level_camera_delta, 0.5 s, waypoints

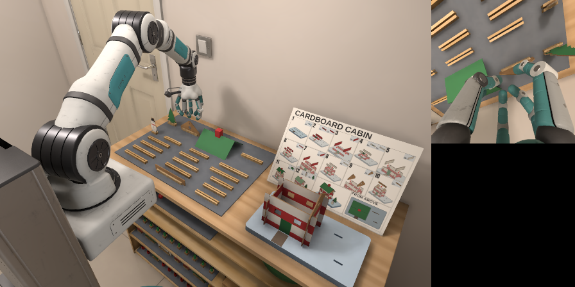R -116 641 1114, 0 100 0, 48 0 88, 19, tips 0 -16 147, 41 -13 147, 11 15 146, -11 14 147, -41 -13 147. Base. Camera 1577, -1 59 81, 100 1 0

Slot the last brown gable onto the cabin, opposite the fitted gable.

R465540552501517500501t500500500i500500500m500500500r500500500l500500500 B500500500
